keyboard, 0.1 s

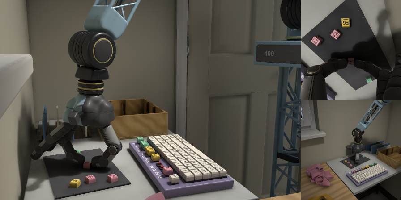R -154 292 719, -8 100 2, -97 -8 24, 17, tips 0 -22 158, 30 124 157, 0 19 160, -30 125 156. Base. Camera 306, 0 18 98, 100 0 0

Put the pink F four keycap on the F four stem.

> x9 thumb 0 1 0 middle 0 -1 0
